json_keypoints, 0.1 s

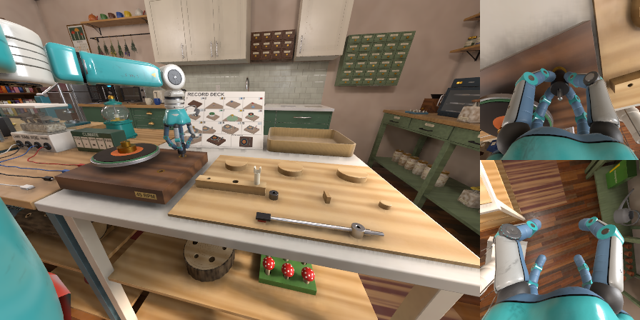R 440 -390 321, 47 -12 -87, -48 -87 -13, 76, tips 0 -45 123, 44 0 123, 0 44 123, -45 0 123. L 424 565 90, 0 -1 -100, 78 -63 1, 23, tips 0 18 123, 18 0 123, 0 -19 123, -18 0 123. Base. Head 40 23. Camera 147 60 267, 70 59 -39, 65 -76 0
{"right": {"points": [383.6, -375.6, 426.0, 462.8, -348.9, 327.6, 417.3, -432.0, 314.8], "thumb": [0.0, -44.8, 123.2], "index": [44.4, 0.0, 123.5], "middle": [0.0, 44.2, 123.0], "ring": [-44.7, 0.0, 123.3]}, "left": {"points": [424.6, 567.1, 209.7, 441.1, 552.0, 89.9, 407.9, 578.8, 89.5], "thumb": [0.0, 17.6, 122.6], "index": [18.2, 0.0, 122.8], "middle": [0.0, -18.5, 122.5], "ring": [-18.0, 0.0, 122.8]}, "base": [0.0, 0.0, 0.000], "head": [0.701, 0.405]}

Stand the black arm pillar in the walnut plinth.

{"right": {"points": [383.5, -375.6, 426.0, 462.7, -349.0, 327.6, 417.2, -431.9, 314.8], "thumb": [0.0, -44.9, 123.2], "index": [44.8, 0.0, 123.5], "middle": [0.0, 44.4, 123.1], "ring": [-45.2, 0.0, 123.4]}, "left": {"points": [424.9, 566.8, 200.1, 435.8, 556.2, 80.2, 413.9, 573.9, 80.0], "thumb": [0.0, 6.7, 116.9], "index": [2.2, -1.0, 114.8], "middle": [0.0, -2.5, 114.9], "ring": [-2.0, -1.0, 114.8]}, "head": [0.700, 0.405]}
